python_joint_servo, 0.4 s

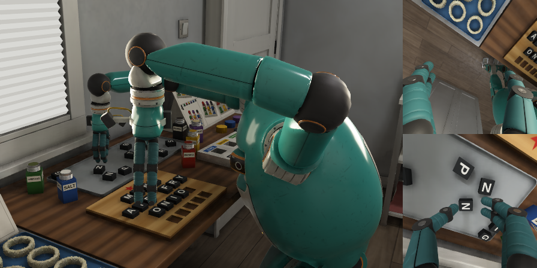R joints 110 58 -71 83 95 -93 -38, 581 -178 71, 0 0 -100, 4 100 0, 41, tips 0 -29 145, 12 28 147, -12 28 147. L joints 46 129 -2 105 -50 97 -67, 372 402 258, 0 0 -100, 0 -100 0, 126, tips 0 75 145, 12 -74 147, -12 -74 147. Torso joints 394. Base. Camera 293 1153 606, -2 -95 -32, -100 2 2
right.servo_j([1.912, 1.013, -1.242, 1.452, 1.660, -1.628, -0.659])
right.gripper.move(0.041)
right.move_thumb(0.000, -0.029, 0.145)
right.move_index(0.012, 0.028, 0.147)
right.move_middle(-0.012, 0.028, 0.147)
left.servo_j([0.798, 2.245, -0.042, 1.833, -0.874, 1.698, -1.163])
left.gripper.move(0.126)
left.move_thumb(0.000, 0.075, 0.145)
left.move_index(0.012, -0.074, 0.147)
left.move_middle(-0.012, -0.074, 0.147)
torso.move(0.394)
base.move(0.000, 0.000, 0.000)

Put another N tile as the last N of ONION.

right.servo_j([1.879, 0.987, -1.251, 1.365, 1.626, -1.596, -0.680])
right.gripper.move(0.040)
right.move_index(0.012, 0.028, 0.146)
